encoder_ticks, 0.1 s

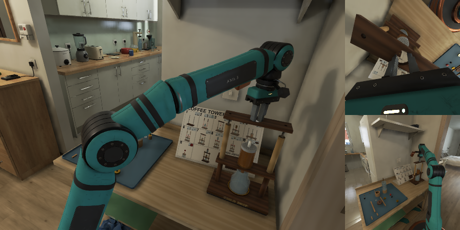R joints 63 16 59 0 105 -87, 388 -652 375, 0 0 -100, -39 92 0, 26. Base. Camera -217 -338 676, 90 -1 -44, 1 -100 4
2770,2230,2722,2049,3240,1064,26,0,0,2048

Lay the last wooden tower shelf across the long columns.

2770,2228,2732,2050,3232,1063,32,0,0,2048
